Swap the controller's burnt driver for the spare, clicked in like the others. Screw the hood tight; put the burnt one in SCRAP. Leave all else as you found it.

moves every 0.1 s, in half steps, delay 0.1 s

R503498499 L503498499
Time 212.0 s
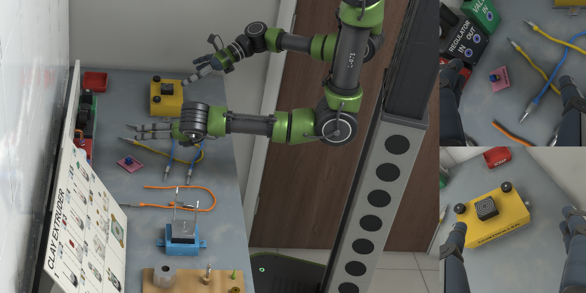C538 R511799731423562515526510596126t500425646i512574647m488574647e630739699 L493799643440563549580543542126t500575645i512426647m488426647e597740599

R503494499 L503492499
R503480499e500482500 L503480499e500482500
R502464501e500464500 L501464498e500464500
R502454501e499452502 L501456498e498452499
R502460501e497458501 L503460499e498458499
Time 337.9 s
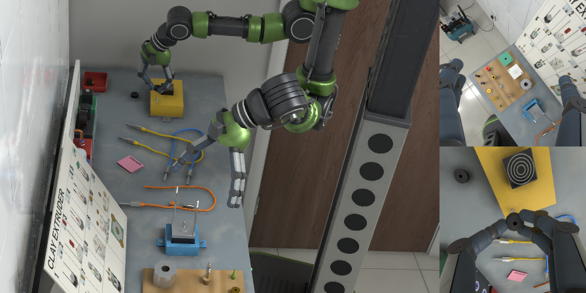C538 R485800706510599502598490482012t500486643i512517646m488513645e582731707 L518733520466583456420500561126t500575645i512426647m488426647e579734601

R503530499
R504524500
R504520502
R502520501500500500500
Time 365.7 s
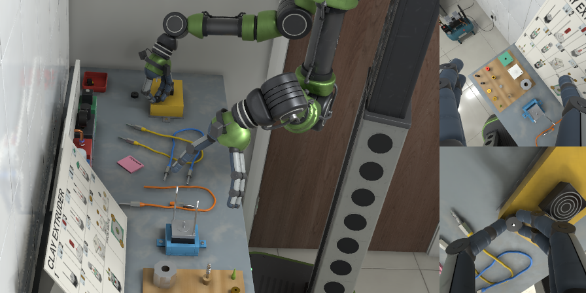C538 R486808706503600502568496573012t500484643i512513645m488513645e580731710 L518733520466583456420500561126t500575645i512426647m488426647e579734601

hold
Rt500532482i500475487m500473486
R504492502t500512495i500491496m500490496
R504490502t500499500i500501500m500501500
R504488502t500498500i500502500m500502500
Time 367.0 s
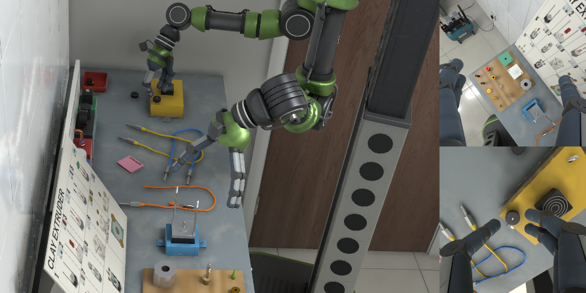C538 R485800708492600503549501587033t500474645i512525646m488524647e583731710 L518733520466583456420500561126t500575645i512426647m488426647e579734601

R484492523522368540500
R482492522529362532500
R477494524534362517500
R472498529537362507500
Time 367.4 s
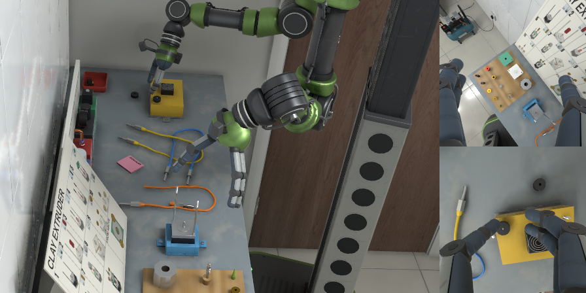C538 R481800711471596503481491598033t500474645i512525646m488524647e578730712 L518732520466583456420500561126t500575645i512426647m488426647e579734601

R471500532540364500500
R471502532542364496500
R472502533544364497500
R473502531545364495500
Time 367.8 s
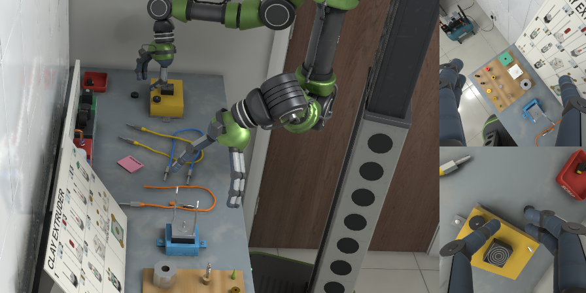C538 R476800717468595502422473557033t500474645i512525646m488524647e564725713 L518733520466583456420500561126t500575645i512426647m488426647e579734601

R476510530545364495500
R478518527545364495500
R479526523545364495500
R482528522545364495500
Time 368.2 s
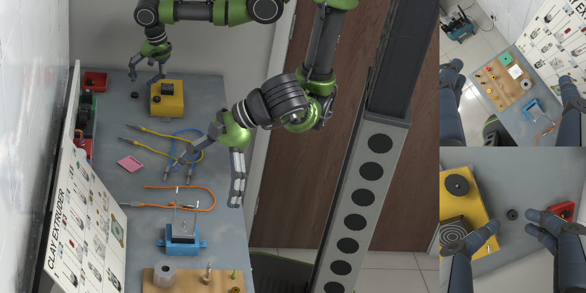C538 R472803721468595502406469484033t500474645i512525646m488524647e557721711 L518733520466583456420500561126t500575645i512426647m488426647e579734601

R482530522545364495500
R482530522544364497500
R486528520542362492500
R490524515538362486500
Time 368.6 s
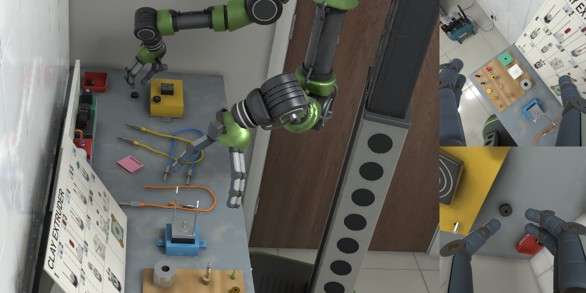C538 R469808725471596500449485415033t500474645i512525646m488524647e557722708 L518733520466583456420500561126t500575645i512426647m488426647e579734601

R492522512531360473500
R493522510525360463500
R490522511516370459500
R492520512507386459500
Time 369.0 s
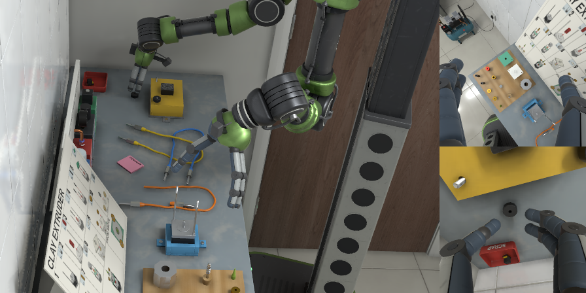C538 R468812726490599497518499402033t500474645i512525646m488524647e556721708 L518733520466583456420500561126t500575645i512426647m488426647e579734601

R496514509504422470500
hold
R501502503501482494500
hold
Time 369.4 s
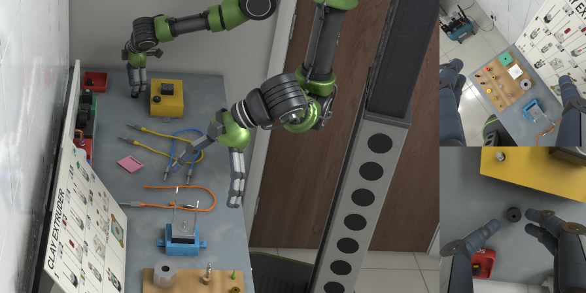C538 R467813727501600497542497409033t500474645i512525646m488524647e552718709 L518733520466583456420500561126t500575645i512426647m488426647e579734601

hold
hold
R504508500
R504516500
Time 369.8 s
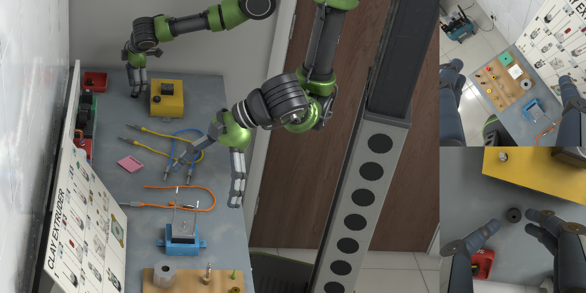C538 R467814727502600497543497410033t500474645i512525646m488524647e551718710 L518733520466583456420500561126t500575645i512426647m488426647e579734601

R505524498
R503526499
R503524499
R504518500
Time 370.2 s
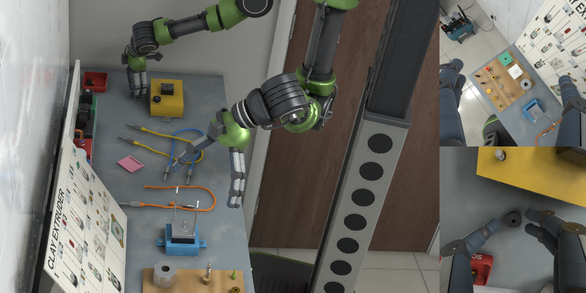C538 R467818726502600497543497410033t500474645i512525646m488524647e548716710 L518733520466583456420500561126t500575645i512426647m488426647e579734601

R503510499497500501500
hold
hold
R504498502500500500500
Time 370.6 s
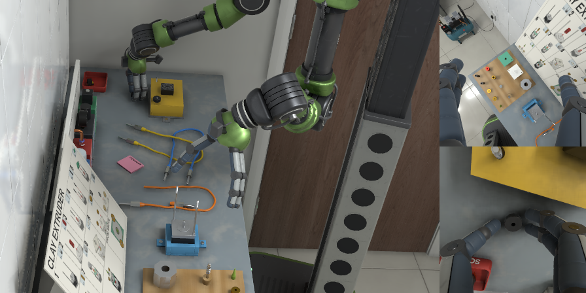C538 R467819726501600496543496410033t500474645i512525646m488524647e547715710 L518733520466583456420500561126t500575645i512426647m488426647e579734601

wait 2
Rt500504500i500497500m500495500
Ri500490500
R502498501500498500500t500505500m500495500
Rt500505500i500496500m500495500
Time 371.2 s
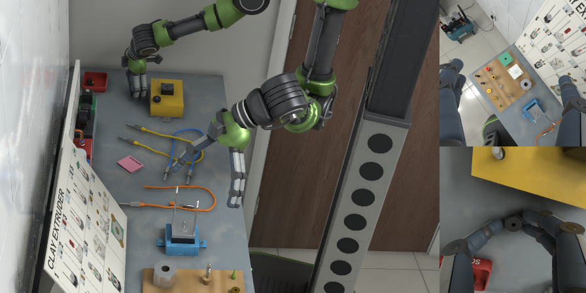C538 R467819726502600497543496410024t500478645i512518646m488520647e547715710 L518733520466583456420500561126t500575645i512426647m488426647e579734601

R502494501t500504500i500497500m500495500
R504488500t500502500i500501500m500499500
R504480500t500517493i500486495m500487495
R503472499t500531482i500474488m500475488
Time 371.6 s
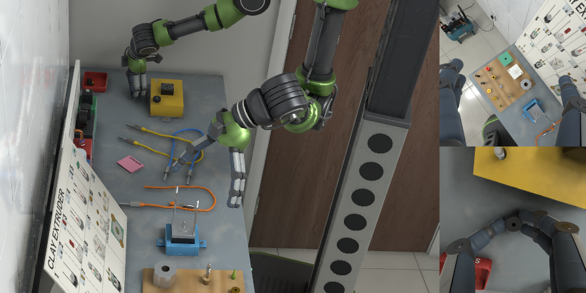C538 R468818726502600497544496410017t500482645i512516646m488517647e548716710 L518733520466583456420500561126t500575645i512426647m488426647e579734601

R502464501t500528485i500476490m500477489
R504456502501498503500t500525487
R511446505501484512500i500476489m500476489
R520434510505466522500i500475489
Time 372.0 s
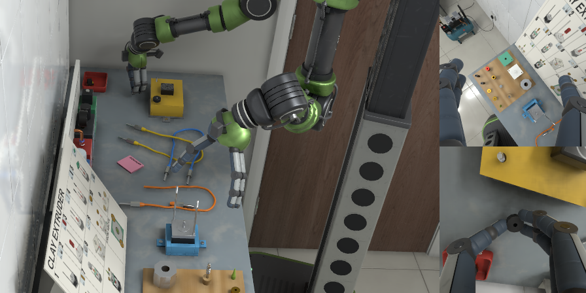C538 R468811727499600497547498412013t500485643i512516646m488516646e555720709 L518733520466583456420500561126t500575645i512426647m488426647e579734601

R537428516508448529500t500526486i500474488m500474488
R553424524512436530500t500529483i500471485m500472486
R563430531511428514500t500531481i500470484m500470484
R564438537509426496500t500531482m500471485
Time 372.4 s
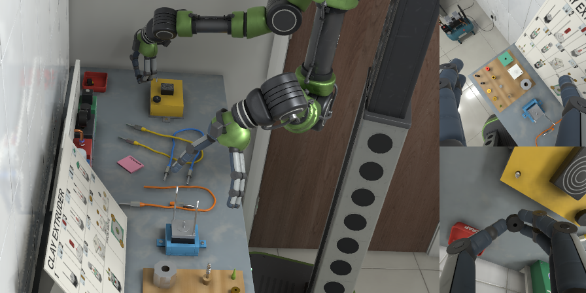C538 R474801729488599499569508428013t500485643i512515646m488516646e577730710 L518733520466583456420500561126t500575645i512426647m488426647e579734601

R559456538504430478500t500530482
R550474534501438471500
R537488525499456475500
hold
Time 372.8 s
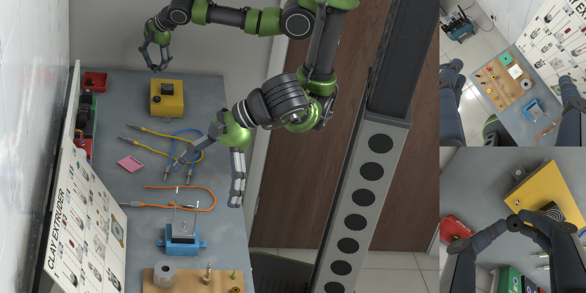C538 R482796734500600498590499455013t500485643i512515646m488516646e583731711 L518733520466583456420500561126t500575645i512426647m488426647e579734601

hold
R506498501499496497500
hold
hold
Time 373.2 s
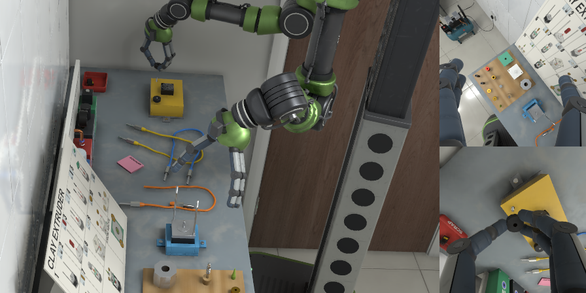C538 R483796735503600498592496460013t500485643i512515646m488516646e582731712 L518732520466583456420500561126t500575645i512426647m488426647e579734601

hold
hold
hold
R501508503499500493500
R501520503496500485500
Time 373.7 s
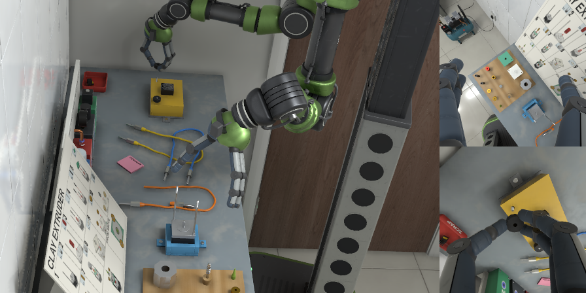C538 R483796735503600498592496460013t500485643i512515646m488516646e582731712 L518733520466583456420500561126t500575645i512426647m488426647e579734601

R498530504497500483500t500529484i500469484
R498536504498500486500
R499536502
R502532501
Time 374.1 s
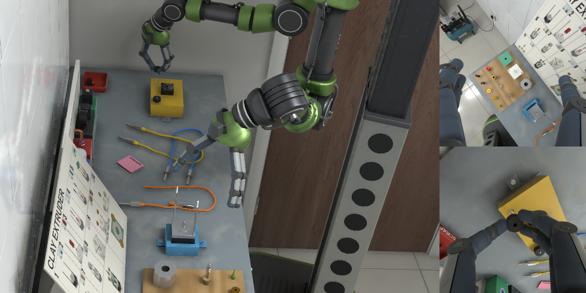C538 R483800735511599497591488460013t500485643i512515646m488516646e576730713 L518733520466583456420500561126t500575645i512426647m488426647e579734601

R503526499
R503520499
R502518501
R502520501t500528485i500470484
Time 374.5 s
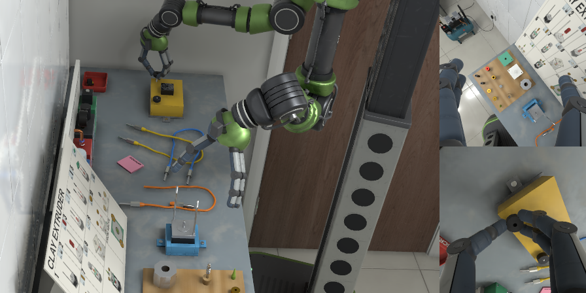C538 R483805735513599497591487460013t500485643i512515646m488516646e575729713 L518732520466583456420500561126t500575645i512426647m488426647e579734601

R502518501
R502514501
Ri500471484m500473486
hold
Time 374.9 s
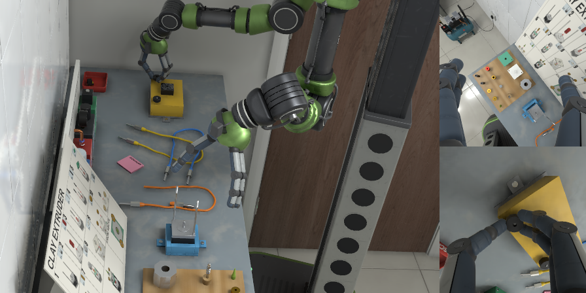C538 R483807735513599497591487460013t500485643i512515646m488515646e574729713 L518733520466583456420500561126t500575645i512426647m488426647e579734601

Rt500527486i500471485
hold
hold
R502502501500508500500
R501502503500518500500
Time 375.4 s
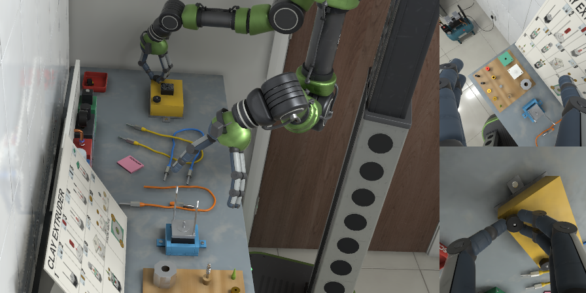C538 R483807735512599497591487460013t500485643i512515646m488515646e574729713 L518733520466583456420500561126t500575645i512426647m488426647e579734601

R501500503500540500500
R503500504500564500500
R504500504501598503500
R506500505504628504500
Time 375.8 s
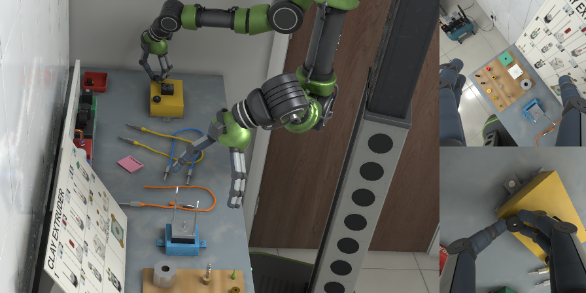C538 R483807735511599494580487441013t500485643i512515646m488515646e573729713 L518733520466583456420500561126t500575645i512426647m488426647e579734601

R506500505508648506500
R506498505513656506500
R507498504513660504500
R507498504514660503500
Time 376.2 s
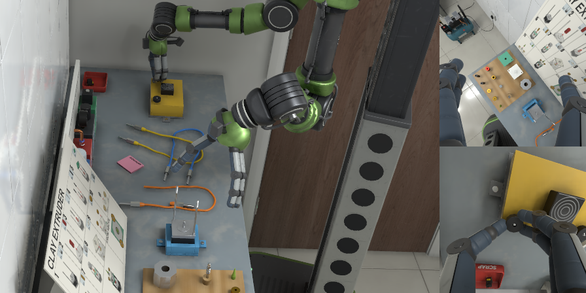C538 R484807736502600492508492401013t500485643i512515646m488515646e567726712 L518733520466583456420500561126t500575645i512426647m488426647e579734601

R508498502512662499500
R508498502506662496500
R508498502504662497500t500527486i500472485m500474487
R509498500502660496500
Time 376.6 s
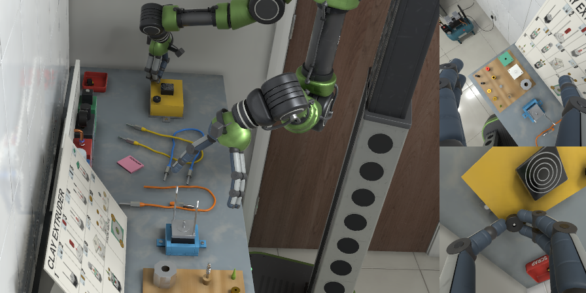C538 R484807735497600496438495422013t500484644i512514646m488515645e554720714 L518733520466583456420500561126t500575645i512426647m488426647e579734601

R509498500499660497500
R507498499499660497500
R508498497497662496500
R506498496497662496500
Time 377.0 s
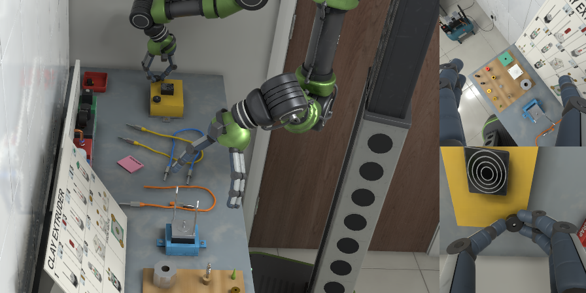C538 R484807735495600501400495505013t500484644i512514645m488515645e546714719 L518733520466583456420500561126t500575645i512426647m488426647e579734601

R506498496496662498500
R504498496496662498500
R502498496497662501500
R502498496497662501500
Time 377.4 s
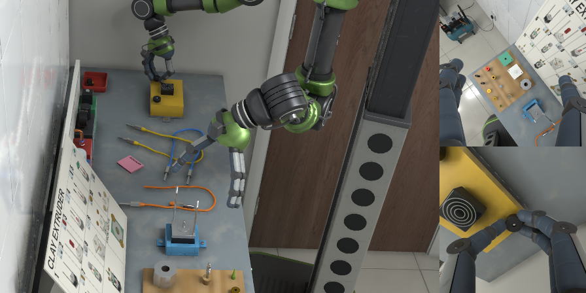C538 R484807735497600504430495572013t500484644i512514645m488514645e551717723 L518733520466583456420500561126t500575645i512426647m488426647e579734601

R500498496497662501500
R499498497496662500500m500476488
R499498497496662503500
R498498499496662503500
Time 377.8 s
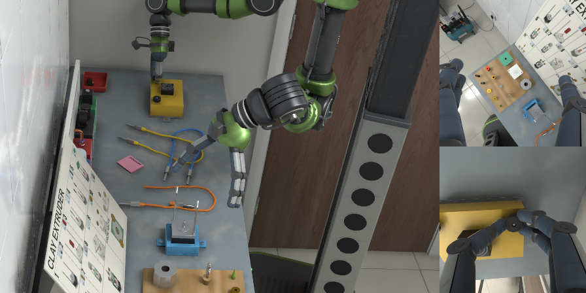C538 R484808734502600505519495598013t500484644i512514645m488514645e564724721 L518732520466583456420500561126t500575645i512426647m488426647e579734601

R497498501498662504500
R499498502498658504500
R499498502497640505500
R499498502499614506500
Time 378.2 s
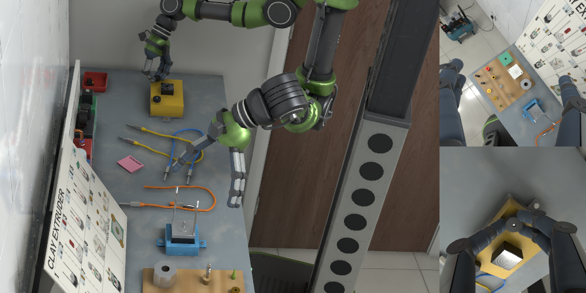C538 R483808735505600503580494560013t500484644i512514645m488514645e575729717 L518733520466583456420500561126t500575645i512426647m488426647e579734601

R499498502499576506500
R500498500500542504500
hold
hold
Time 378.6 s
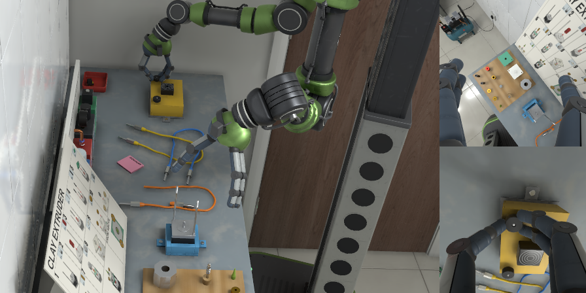C538 R483808735503600501598496522013t500484644i512514645m488514645e579730715 L518732520466583456420500561126t500575645i512426647m488426647e579734601

hold
hold
R500498500500496500500t500522490i500478490m500481492
R500494500500488500500t500508497i500492497m500493498
R500490500500466500500t500499500i500501500m500501500
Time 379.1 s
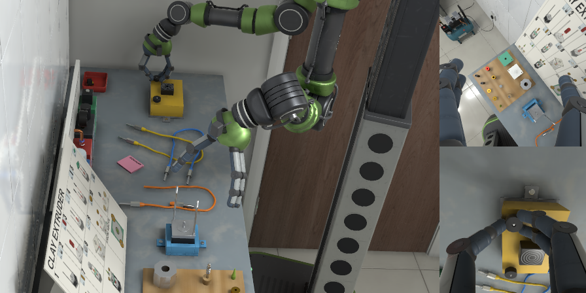C538 R483807735503600501598496522013t500484644i512514645m488515646e579730715 L518732520466583456420500561126t500575645i512426647m488426647e579734601

R501488498500440500500t500498500i500502500m500502500
R502486496500404500500t500497500i500503500m500503500
R504486497500374500500t500497500i500503500m500503500
R504490497499354502500i500502499m500503499
